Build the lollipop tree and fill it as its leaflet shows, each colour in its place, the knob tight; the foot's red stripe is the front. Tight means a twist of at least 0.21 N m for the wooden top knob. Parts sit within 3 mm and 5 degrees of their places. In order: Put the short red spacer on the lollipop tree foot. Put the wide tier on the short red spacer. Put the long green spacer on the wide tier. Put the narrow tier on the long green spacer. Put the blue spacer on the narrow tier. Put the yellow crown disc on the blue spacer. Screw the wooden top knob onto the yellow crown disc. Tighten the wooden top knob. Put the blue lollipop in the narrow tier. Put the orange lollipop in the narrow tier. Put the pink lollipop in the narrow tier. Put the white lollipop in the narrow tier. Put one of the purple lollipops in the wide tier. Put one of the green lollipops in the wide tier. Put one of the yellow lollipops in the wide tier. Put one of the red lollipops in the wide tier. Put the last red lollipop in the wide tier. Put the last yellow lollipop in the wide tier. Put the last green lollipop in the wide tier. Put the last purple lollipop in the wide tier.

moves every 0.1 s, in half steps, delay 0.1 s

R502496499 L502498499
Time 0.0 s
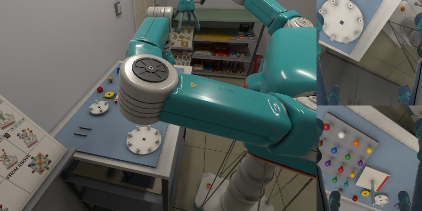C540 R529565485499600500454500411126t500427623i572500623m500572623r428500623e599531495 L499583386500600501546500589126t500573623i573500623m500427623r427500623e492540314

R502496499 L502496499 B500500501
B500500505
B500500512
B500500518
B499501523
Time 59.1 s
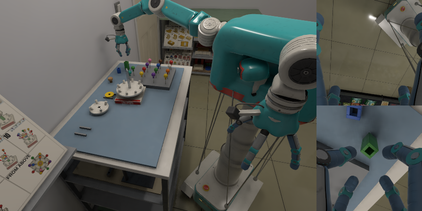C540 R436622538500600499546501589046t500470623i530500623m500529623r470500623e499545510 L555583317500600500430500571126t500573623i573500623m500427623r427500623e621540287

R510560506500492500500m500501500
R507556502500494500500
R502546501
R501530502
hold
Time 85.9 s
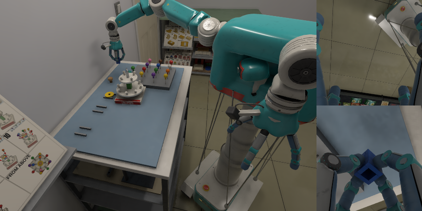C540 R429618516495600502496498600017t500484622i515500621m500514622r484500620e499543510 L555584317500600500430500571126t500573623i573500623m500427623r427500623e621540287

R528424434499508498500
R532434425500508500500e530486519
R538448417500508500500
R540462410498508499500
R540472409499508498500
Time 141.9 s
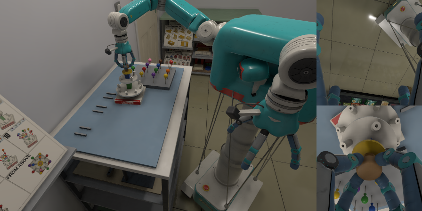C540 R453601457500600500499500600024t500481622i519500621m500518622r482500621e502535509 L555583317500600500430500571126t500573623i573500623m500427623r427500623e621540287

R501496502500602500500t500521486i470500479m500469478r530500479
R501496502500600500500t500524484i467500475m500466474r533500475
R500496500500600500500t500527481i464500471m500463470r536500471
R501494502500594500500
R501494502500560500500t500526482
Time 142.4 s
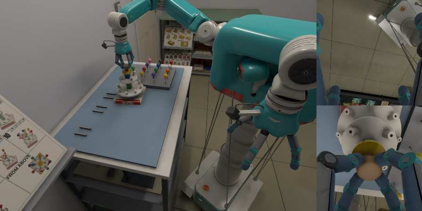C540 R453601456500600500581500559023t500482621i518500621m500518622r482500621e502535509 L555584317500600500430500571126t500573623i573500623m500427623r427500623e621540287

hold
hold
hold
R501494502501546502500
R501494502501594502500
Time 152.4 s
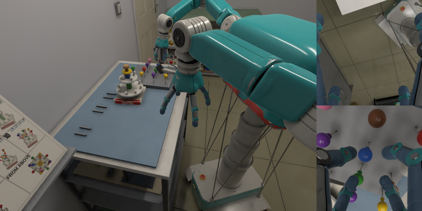C540 R497618512484599499573511432045t500471623i530500623m500529623r471500623e565541547 L516584354500600500476500597126t500573623i573500623m500427623r427500623e558540295

R491524494
R489534494
R490538496
R494532497
R497522497
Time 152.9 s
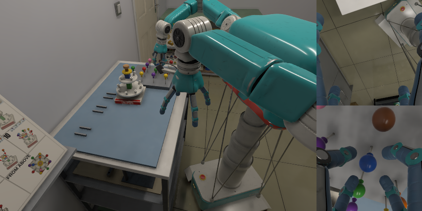C540 R494626511484599499573511432045t500471623i530500623m500529623r471500623e562548548 L516584354500600500476500597126t500573623i573500623m500427623r427500623e558540295

R499510499
hold
hold
hold
hold
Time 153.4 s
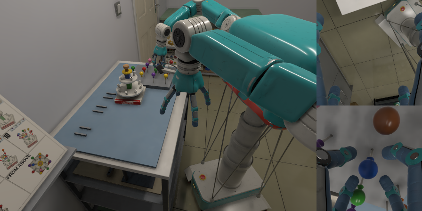C540 R494629511484599499573511432045t500471623i530500623m500529623r471500623e560551548 L516584354500600500476500597126t500573623i573500623m500427623r427500623e558540295

hold
hold
hold
Rt500507500i493500500m500492500r508500500
Rt500511500i488500500m500489500r511500500
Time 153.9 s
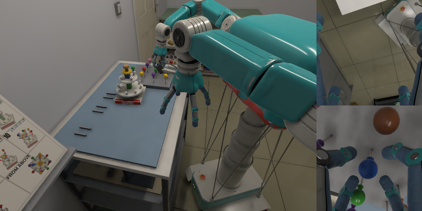C540 R494629511484599499573511432045t500471623i529500623m500529623r471500623e560551548 L516584354500600500476500597126t500573623i573500623m500427623r427500623e558540295

Rt500506500i494500499m500494499r506500499
Rt500512495i482500492m500481492r519500492
Rt500503500i496500500m500496500r504500500
Rt500510496i486500494m500485493r515500493
Rt500520488i472500482m500472481r528500480
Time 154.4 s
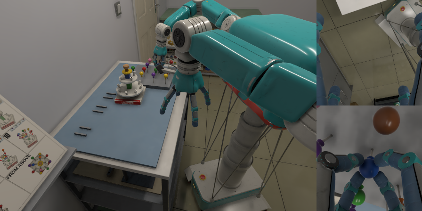C540 R494629511484599499573511432022t500482622i518500622m500517622r482500622e560551548 L516584354500600500476500597126t500573623i573500623m500427623r427500623e558540295

Rt500526482i465500472m500465471r535500471
Rt500522485i469500477m500469476r532500476
Rt500521486i471500478m500471478r530500478
R500496500t500520487i471500479m500471479r529500479
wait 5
R503494500
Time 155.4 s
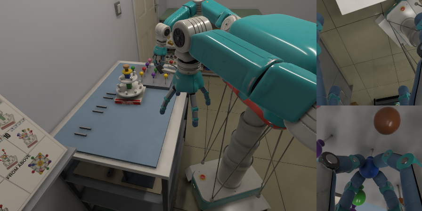C540 R494629511484599499573511432019t500484621i516500621m500515621r484500621e560551548 L516584354500600500476500597126t500573623i573500623m500427623r427500623e558540295

R503488500
R500480500
R500474500
R500464500
R500454497
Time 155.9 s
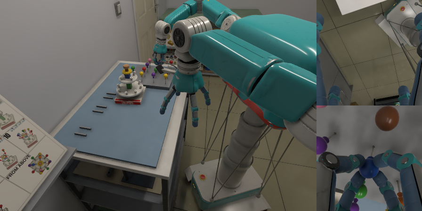C540 R494625511484599499573511432019t500484621i516500621m500515621r484500621e561550548 L516584354500600500476500597126t500573623i573500623m500427623r427500623e558540295

R500448497
R500446497
R494452492499500499500
R479464482496500496500
R457472469493500496500
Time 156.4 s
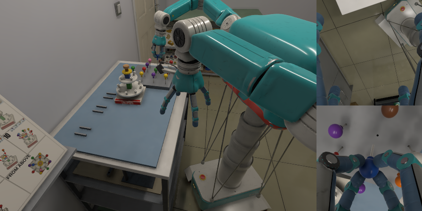C540 R491611508485599497573509432019t500484621i516500621m500515621r484500621e560547547 L516583354500600500476500597126t500573623i573500623m500427623r427500623e558540295

R440470458489500494500
R429464450487500493500
R424460446487500493500
R423460444487500493500
R423460444487500493500
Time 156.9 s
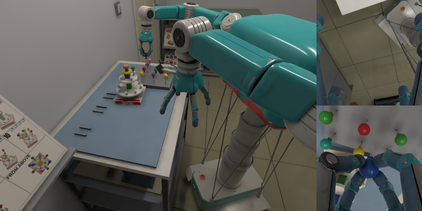C540 R474603496491599487573498432019t500483621i516500621m500515621r484500621e544560541 L516584354500600500476500597126t500573623i573500623m500427623r427500623e558540295

R424460443487500493500
R424458443487500493500
R424460446487500493500
R427462449487500493500
R434466453487500493500
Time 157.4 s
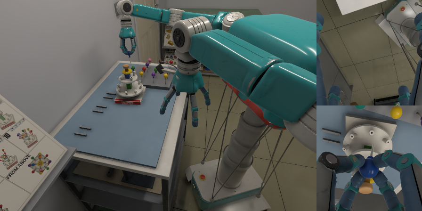C540 R451592479500596473573481434019t500483621i516500621m500515621r484500621e518561513 L516584354500600500476500597126t500573623i573500623m500427623r427500623e558540295

R446474458490502496500
R463488469494502497500
R486510480
R498518490499500501500
R503512500i470500478r530500479
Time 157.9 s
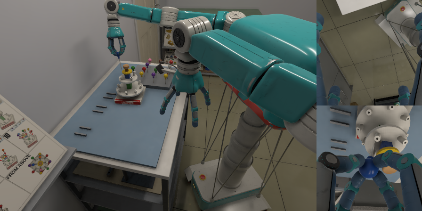C540 R442591471503595468572476435019t500483621i516500621m500515621r484500621e511556497 L516584354500600500476500597126t500573623i573500623m500427623r427500623e558540295

hold
R503496500
hold
hold
hold
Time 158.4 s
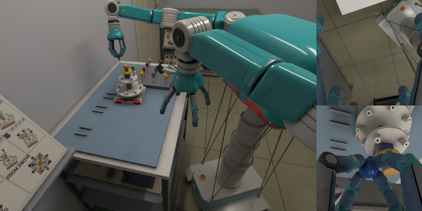C540 R442592471503595468572476435019t500483621i516500621m500515621r484500621e511558498 L516583354500600500476500597126t500573623i573500623m500427623r427500623e558540295

hold
hold
hold
hold
hold
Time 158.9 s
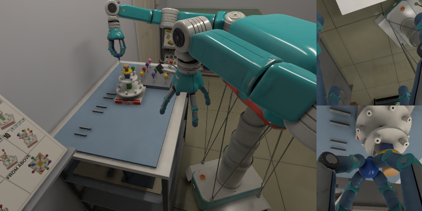C540 R442592471503595468572476435019t500483621i516500621m500515621r484500621e511558498 L516583354500600500476500597126t500573623i573500623m500427623r427500623e558540295

R503498503
R504498504501500501500
hold
R504496501
hold
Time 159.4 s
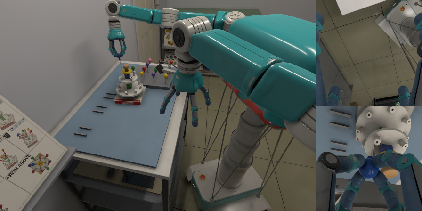C540 R443593472502595468572477435019t500483621i516500621m500515621r484500621e512558499 L516583354500600500476500597126t500573623i573500623m500427623r427500623e558540295

hold
hold
hold
hold
hold
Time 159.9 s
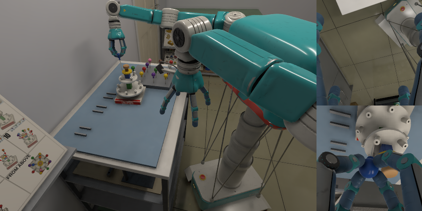C540 R443593472502595468572477435019t500483621i516500621m500515621r484500621e512558499 L516583354500600500476500597126t500573623i573500623m500427623r427500623e558540295

hold
hold
hold
R501496499500500497500
R501496499500500494500
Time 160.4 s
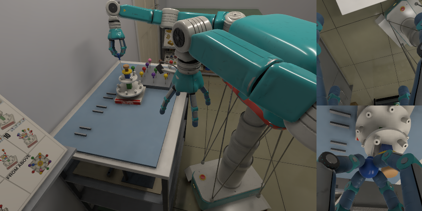C540 R443593472502595468572476435019t500483621i516500621m500515621r484500621e512558499 L516583354500600500476500597126t500573623i573500623m500427623r427500623e558540295

R500498500501500493500
R501498501500500494500
R503496500
hold
hold
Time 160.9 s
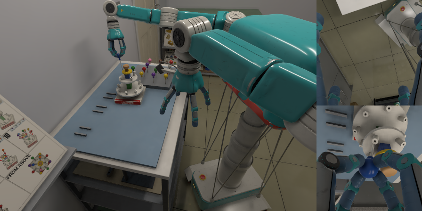C540 R443593471507594468571473435019t500483621i516500621m500515621r484500621e510556494 L516583354500600500476500597126t500573623i573500623m500427623r427500623e558540295

hold
hold
hold
hold
hold
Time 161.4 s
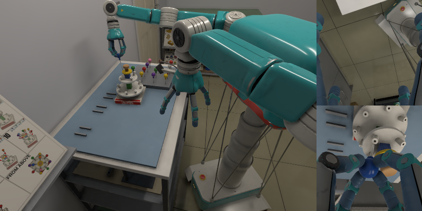C540 R443592471507595468571473435019t500483621i516500621m500515621r484500621e510556494 L516583354500600500476500597126t500573623i573500623m500427623r427500623e558540295

hold
hold
Ri470499477m499471479r529499479
hold
R503496500503500500500
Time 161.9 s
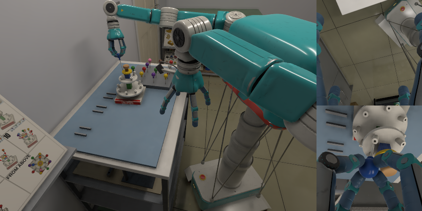C540 R443592471507595468571473435018t500483621i516500621m500515621r484500621e510556494 L516583354500600500476500597126t500573623i573500623m500427623r427500623e558540295

R503498500506500503500i470499477m499471479r530499479
hold
hold
hold
hold
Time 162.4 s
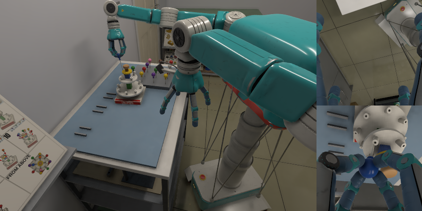C540 R443593471505595470571476434018t500483621i516500621m500515621r484500621e511557495 L516583354500600500476500597126t500573623i573500623m500427623r427500623e558540295

hold
R503496500
Ri470499477m499471479r530499479
Ri470499477m499471479r530499479
Ri470499477m499471479r530499479
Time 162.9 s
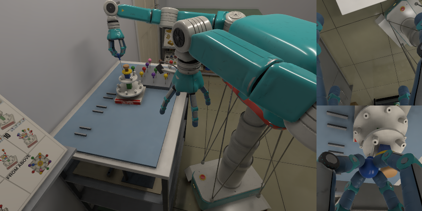C540 R443593471505595470571475434018t500483621i516500621m500515621r484500621e511557495 L516583354500600500476500597126t500573623i573500623m500427623r427500623e558540295

Ri470499477m499471479r530499479
Ri470499477m499471479r530499479
Ri470499477m499471479r530499479
Ri470499477m499471479r530499479
Ri470499477m499471479r530499479
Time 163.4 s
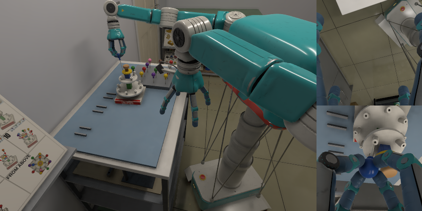C540 R443593471506595470571475434018t500483621i516500621m500515621r484500621e511557495 L516583354500600500476500597126t500573623i573500623m500427623r427500623e558540295

Ri470499477m499471479r530499479
Ri470499477m499471479r530498479
Ri470499477m499471479r530498479
Ri470499477m499471479r530498479
Ri470498477m499471479r530498479
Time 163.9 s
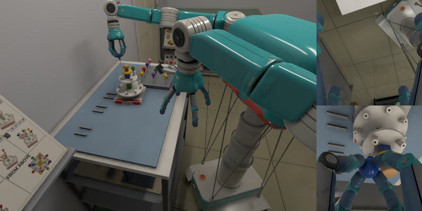C540 R443593471506595470571475434018t500483621i516500621m500515621r484500621e511557495 L516583354500600500476500597126t500573623i573500623m500427623r427500623e558540295

Ri470498477m499471479r530498479
Ri470498477m499471479r530498479
Ri470498477m499471479r530498479
Ri470498477m499471479r530498479
Ri470498477m499471479r530498479
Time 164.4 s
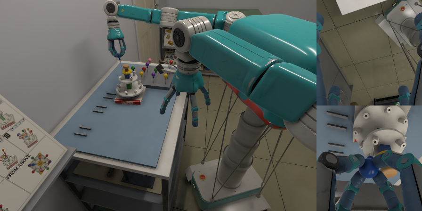C540 R443593471506595470571475434018t500483621i516500621m500515621r484500621e511557495 L516583354500600500476500597126t500573623i573500623m500427623r427500623e558540295

Ri470498477m499471479r530498479
Ri470498477m499471479r530498479
Ri470498477m499471479r530498479
Ri470498477m499471479r530498479
Ri470498477m499471479r530498479
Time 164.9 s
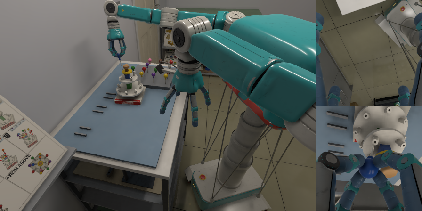C540 R443593471506595470571475434018t500483621i516500621m500515621r484500621e511557495 L516583354500600500476500597126t500573623i573500623m500427623r427500623e558540295

Ri470498477m499471479r530498479
Ri470498477m499471479r530498479
Ri470498477m499471479r530498479
Ri470498477m499471479r530498479
Ri470498477m499471479r530498479
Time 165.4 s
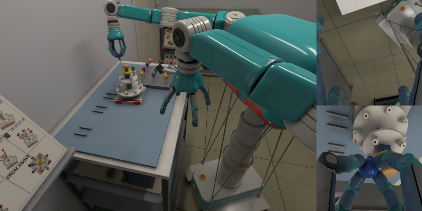C540 R443593471506595470571475434018t500483621i516500621m500515621r484500621e511557495 L516583354500600500476500597126t500573623i573500623m500427623r427500623e558540295

Ri470498477m499471479r530498479
Ri470498477m499471479r530498479
Ri470498477m499471479r530498479
R500496500501500499500i470498476m499471479r530498479
R500496500506498497500i470498476m498471479r530498479
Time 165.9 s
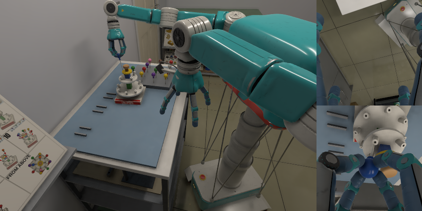C540 R443593471506595470571475434018t500483621i516500621m500515621r484500621e511557495 L516583354500600500476500597126t500573623i573500623m500427623r427500623e558540295

R501496499507498496500i470498477m498471479r530498479
R503496500507500496500i470498477m498471479r530498479
R503494500506500497500i470498477m498471479r530498479
Ri470498477m498471479r530498479
Ri470498477m498471479r530498479
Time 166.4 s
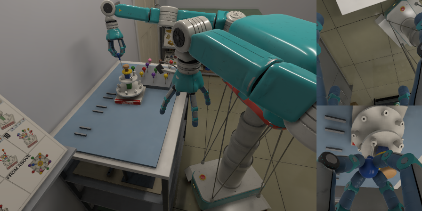C540 R443592471509597476571476433018t500483621i516500620m500515621r484500621e509554489 L516583354500600500476500597126t500573623i573500623m500427623r427500623e558540295

R501498501i470498477m498471479r530498479
Ri470498477m498471479r530498479
Ri470498477m498471479r530498479
Ri470498477m498471479r530498479
Ri470498477m498471479r530498479
Ri470498477m498471479r530498479
Ri470498477m498471479r530498479
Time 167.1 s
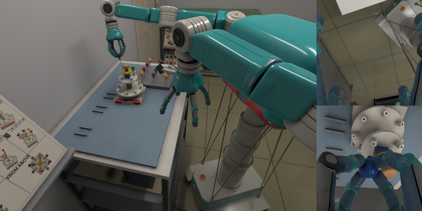C540 R443592471509597476571477433018t500483621i516500620m500515621r484500621e509554488 L516583354500600500476500597126t500573623i573500623m500427623r427500623e558540295

Ri470498477m498471479r530498479
Ri470498477m498471479r530498479
Ri470498477m498471479r530498479
Rt500521487i470498477m498471479r530498478
R503502500i470498477m498471479r530498478
R504512496i470498477m498471479r530498478
R507520493i470498477m498471479r530498478
R507524493i470498477m498471479r530498478
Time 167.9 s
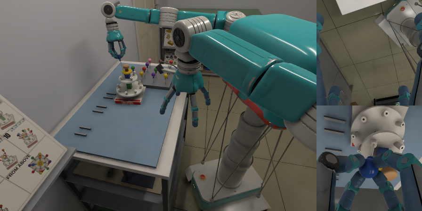C540 R443595470509597476571477433018t500483621i516500620m500515621r484500621e509555489 L516583354500600500476500597126t500573623i573500623m500427623r427500623e558540295

R508518494i470498477m498471479r530497478
R506506497i470498477m498471479r530497478
R503500500i470498477m498471479r530497478
Ri470498477m498471479r530497478
Ri470498477m498472479r530497478
Rt500512494i482498489m499483490r518498490
Rt500501499i498500499m500498499r502500499
Rt500499500i501500500m500501500r499500500
R503496500t500498500i502500500m500502500r498500500
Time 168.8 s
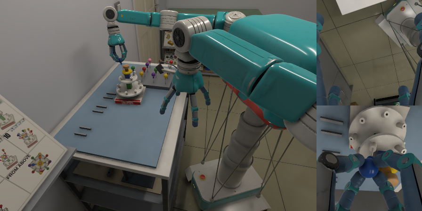C540 R444598469509597476571477433021t500482622i517500621m500516621r483500621e510559493 L516583354500600500476500597126t500573623i573500623m500427623r427500623e558540295

Rt500497500i503500500m500503500r497500500
Rt500493500i507500500m500509500r492500500
Rt500491501i509500501m500510501r490500501
Ri508500502m500509501
Rr495500501
Ri503500501m500503501
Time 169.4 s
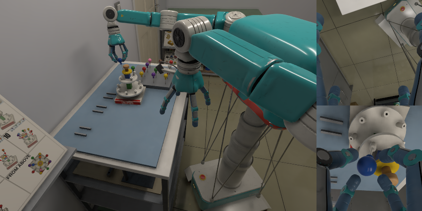C540 R444598469509597476571476433042t500472623i527500622m500527622r473500622e510559493 L516583354500600500476500597126t500573623i573500623m500427623r427500623e558540295

Rm500502501
hold
R500488503i501500500
R500466508
R510450513500496500500
R533450518503488503500
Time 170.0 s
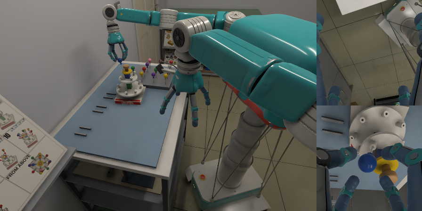C540 R444595470509597476571476433045t500471623i529500623m500529623r471500623e510557492 L516584354500600500476500597126t500573623i573500623m500427623r427500623e558540295

R554456522504480504500
R568470525503476506500e532496593
R577482525503472506500e548486597
R585492524504468504500e552478590
R589498526506466506500e555480581
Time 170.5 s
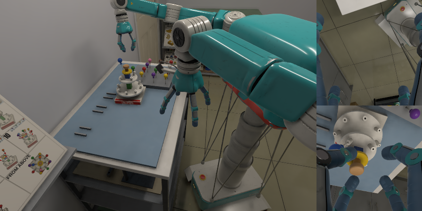C540 R458586476509598481583482447045t500471623i529500623m500529623r471500623e518554513 L516584354500600500476500597126t500573623i573500623m500427623r427500623e558540295

R592500526504464507500
R594508527504464504500
R587516526504464504500
R579528525504464507500
R572544520504464507500
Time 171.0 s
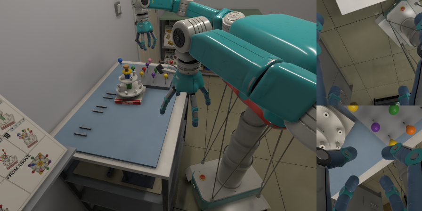C540 R482588483508599489597490477045t500471623i529500623m500529623r471500623e534551533 L516584354500600500476500597126t500573623i573500623m500427623r427500623e558540295

R565558519506464506500
R557570516506466506500
R553578515504466507500
R550582515504464507500
R548580514504466507500
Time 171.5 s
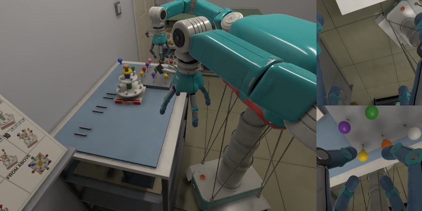C540 R499606488503600496599497510045t500471623i529500623m500529623r471500623e548550542 L516584354500600500476500597126t500573623i573500623m500427623r427500623e558540295

R537572511504474504500
R524562507503484503500
R511552503
R504540501
R501520501
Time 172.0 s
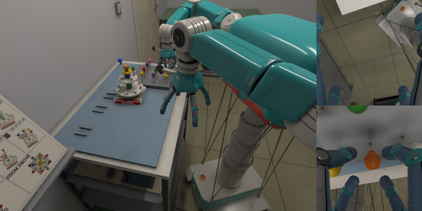C540 R508626491500600500595500531045t500471623i529500623m500529623r471500623e552553545 L516584354500600500476500597126t500573623i573500623m500427623r427500623e558540295

hold
hold
hold
hold
hold
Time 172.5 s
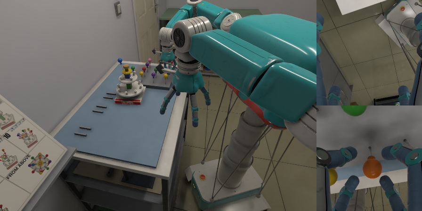C540 R508629491500600500595500530045t500471623i529500623m500529623r471500623e552554545 L516584354500600500476500597126t500573623i573500623m500427623r427500623e558540295

hold
hold
R504498501t500507500i493500500m500493500r506500500
R506498503t500506500i495500500m500495500r504500500
Rt500508497i487500496m500486495r513500496
Rt500502500i498500500m500497500r502500500
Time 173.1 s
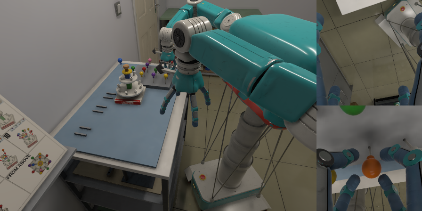C540 R508629491500600500595500530037t500476623i525500623m500525623r474500623e552554545 L516584354500600500476500597126t500573623i573500623m500427623r427500623e558540295

Rt500503501i497500501m500497501r503500501
Rt500501502i499500502m500500502
Rt500503501i497500501m500497501r503500501
Rt500506498i491500497m500491497r509500497
Rt500518491i475500486m500475486r525500486
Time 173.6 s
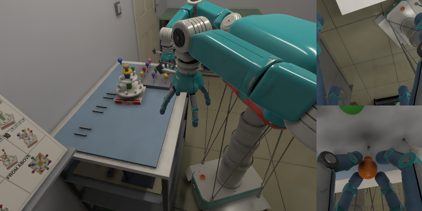C540 R508629491500600500595500530026t500480623i520500623m500520623r480500623e552554545 L516584354500600500476500597126t500573623i573500623m500427623r427500623e558540295

Rt500503499i497500499m500497499r503500499
R501490501t500505498i492500497m500492497r507500497
R501484501t500510495i486500493m500486493r513500493
R501476501r514500493
R501468501t500509495i487500493m500487493r513500494
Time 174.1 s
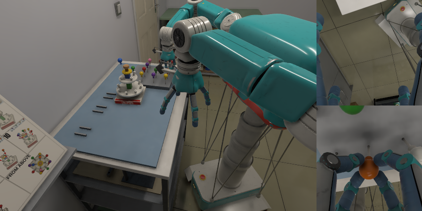C540 R508627491500600500595500530021t500483622i517500622m500516622r483500622e552553545 L516584354500600500476500597126t500573623i573500623m500427623r427500623e558540295

R504458501t500509496i487500494m500487494
R504450501m500486493
R503446503t500510495i485500492m500485492r515500493
R500448500i485500493
R487458493497496503500i486500493m500486493r514500493
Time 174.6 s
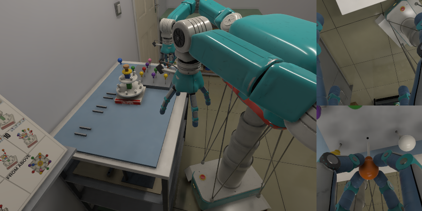C540 R509617492499600500595501530020t500483622i516500622m500516622r483500622e555548546 L516584354500600500476500597126t500573623i573500623m500427623r427500623e558540295

R470468482496494507500
R453464471496490510500
R439458463494488511500
R433452457493488516500
R432450456493486516500
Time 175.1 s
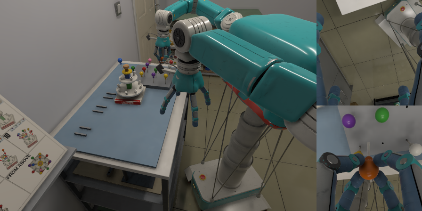C540 R498606486493600496593508537020t500483622i516500622m500516622r483500622e549550543 L516584354500600500476500597126t500573623i573500623m500427623r427500623e558540295

R430450457493486516500
R430452457493486516500
R434452458493486516500
R437454461493488516500
R447468468496490513500
